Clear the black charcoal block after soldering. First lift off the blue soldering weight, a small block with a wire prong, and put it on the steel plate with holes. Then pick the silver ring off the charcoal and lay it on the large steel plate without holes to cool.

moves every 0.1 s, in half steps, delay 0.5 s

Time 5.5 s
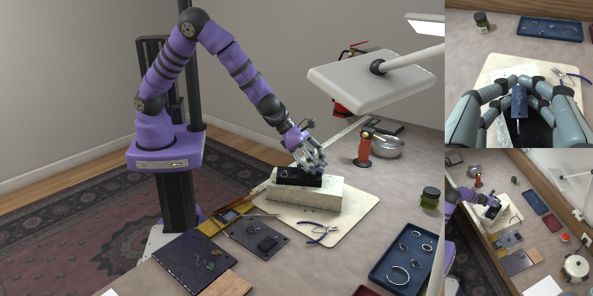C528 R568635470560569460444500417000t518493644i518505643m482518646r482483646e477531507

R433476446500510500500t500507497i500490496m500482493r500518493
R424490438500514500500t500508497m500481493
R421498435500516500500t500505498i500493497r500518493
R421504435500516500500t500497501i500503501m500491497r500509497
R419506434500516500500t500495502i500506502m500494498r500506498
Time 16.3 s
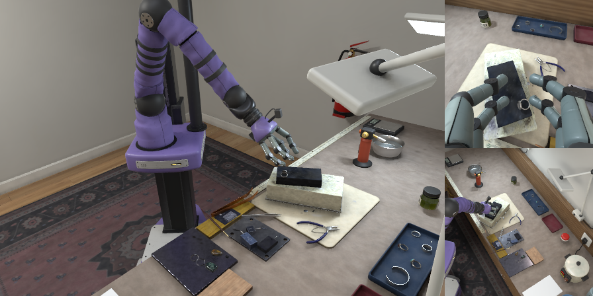C528 R544626470564568464451500413030t518477647i518523647m482523647r482477647e450521500

R500530500t500505500i500495500m500495500r500505500
R500522500t500505500i500495500m500495500r500505500
Rt500505500i500495500m500495500r500505500
Rt500505500i500495500m500495500r500505500
Rt500505500i500495500m500495500r500505500
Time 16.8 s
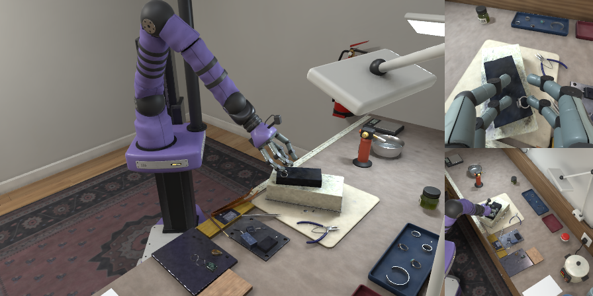C528 R544632470564568464451500413021t518482647i518519647m482519647r482481647e452524496

Rt500505500i500495500m500495500r500506500
Rt500505500i500495500m500495500r500506500
Rt500504500i500495500m500495500r500505500
Rt500501499i500497498m500497498r500504498
Rt500504497i500492496m500492496r500508495
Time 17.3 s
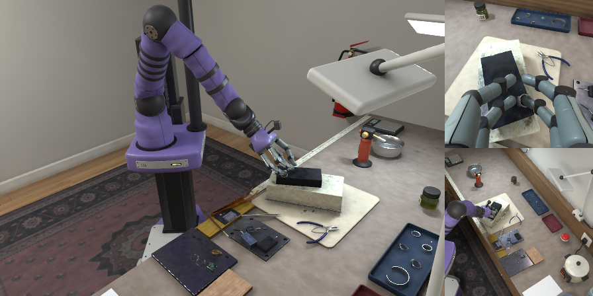C528 R544635470564568464451500413006t518490647i518512647m482512647r482488647e454527492

Rt500502498i500496497m500495497r500505497
R500492500
R497480500r500505498
R488466493
R473460483
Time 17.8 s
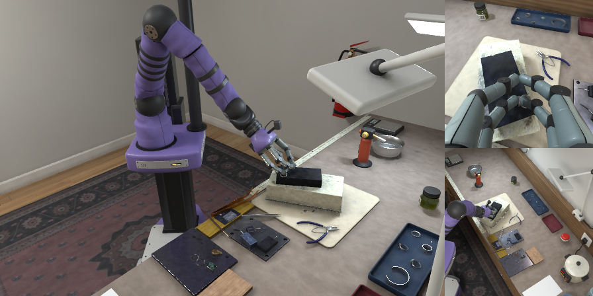C528 R544635470564568464451500413000t518494647i518507647m482508647r482492647e454527492

R450466467500506500500
R431476454501512498500e440474520
R421486448501520498500e439480512
R418494446500524500500e449482518
R418500446499526502500e463484524
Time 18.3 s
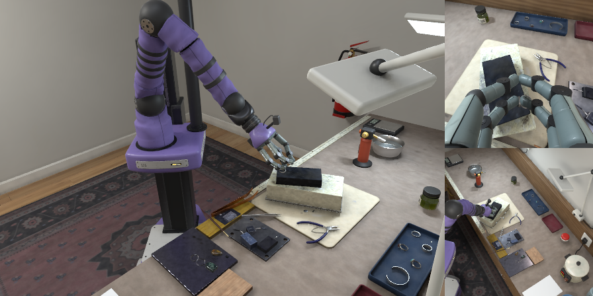C528 R542630469564568464451500413000t518494646i518507646m482508646r482493646e451524495

R418502446502528501500
R418506446502530501500
R418506446500530500500
R418508446500530500500
R416512444499532502500
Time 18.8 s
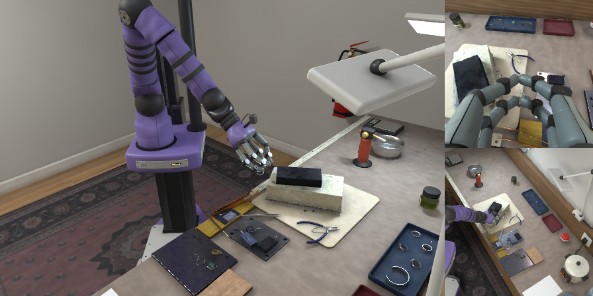C528 R522624456557568454438500422000t518494646i518507646m482508646r482493646e437519499

R419514447499532502500
R419518447502532501500
R418524446502532501500
R419528447500530500500
R424536451499528502500
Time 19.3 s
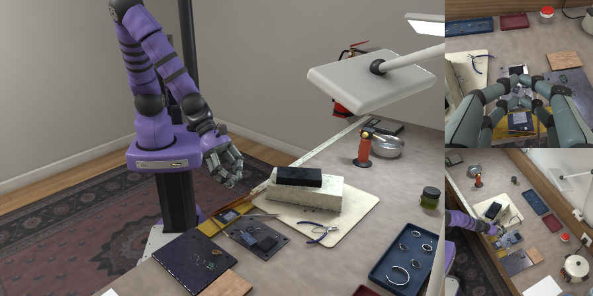C528 R498625440542568441418501443000t518494646i518507646m482508646r482493646e430517502

R427548453499526502500
R438562459500524500500
R448570465500522500500
R466574478500514500500e485550436
R484572492e484552440
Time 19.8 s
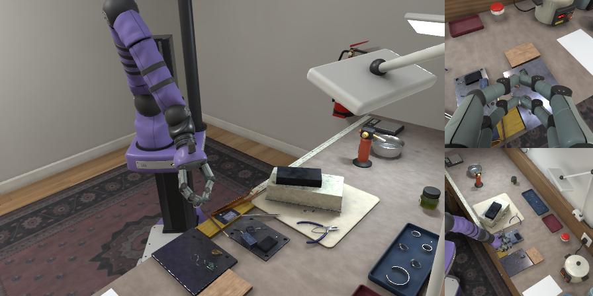C528 R475631425523569431405501469000t518494646i518507646m482508646r482493646e426519498

R493562496e490544453
R498550499e497536466
R502538501e499524479
R500526503e500514487
R499514502e500504497
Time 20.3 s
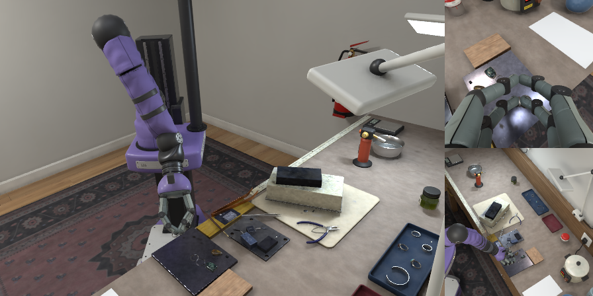C528 R461649416510569429401501486000t518494646i518507646m482508646r482493646e422531480

Re499496504
hold
hold
R500502500r500505498
R500498500t500494501i500505501m500504500r500497500
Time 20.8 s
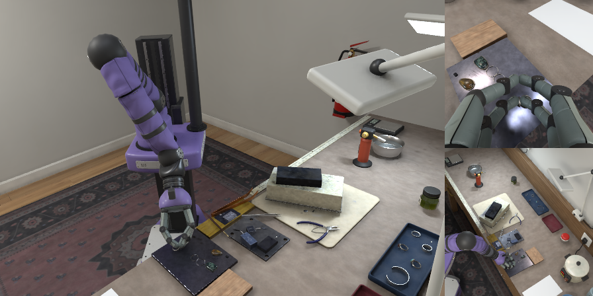C528 R461659416510569428401500486000t518494646i518507646m482508646r482493646e420542470

R500494500t500479502i500521502m500520501r500479501
R502488501t500468501i500533501m500532500r500467500
R502474501t500473500i500531500m500530500r500469500
R500458503t500482499
R497444510
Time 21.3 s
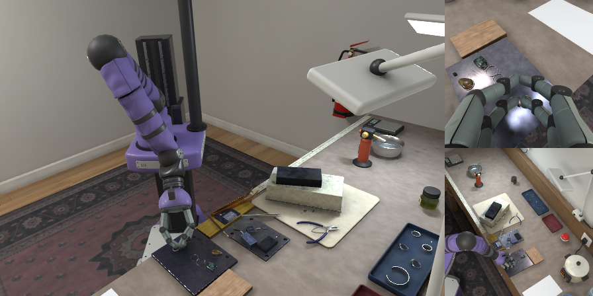C528 R461659416510569428401500486000t518494646i518507646m482508646r482493646e420542469

R496436520
R495436535i500501500
R494442542
R493456543
R494466539
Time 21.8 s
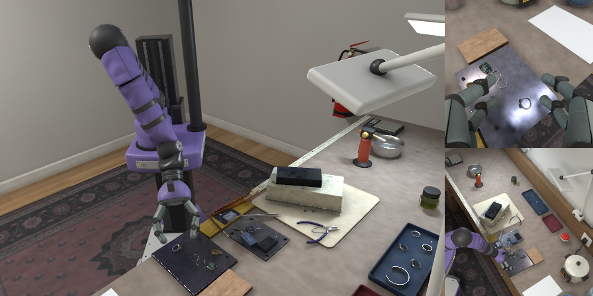C528 R461651416510569428401500486066t518459647i518541647m482541647r482459647e421536475

R496474533
R497482526
R498492512
hold
R500502500
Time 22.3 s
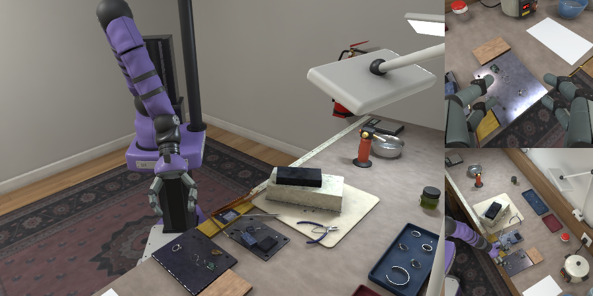C528 R459636425511569428401501486070t518457647i518543647m482543647r482458647e422521494

hold
hold
hold
hold
hold
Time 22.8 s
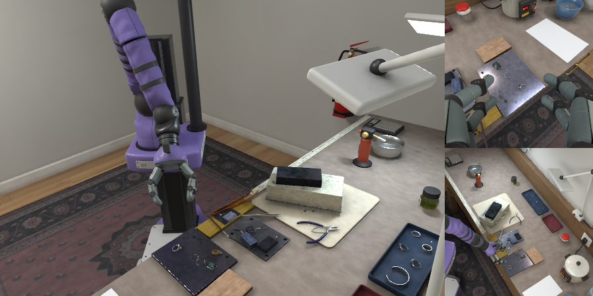C528 R459632430510569428401500486070t518457647i518543647m482543647r482458647e424516502

hold
hold
hold
hold
hold
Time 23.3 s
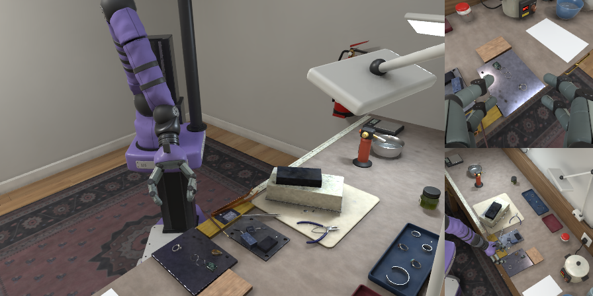C528 R459632430510569428401500486070t518457647i518543647m482543647r482458647e424516502

done
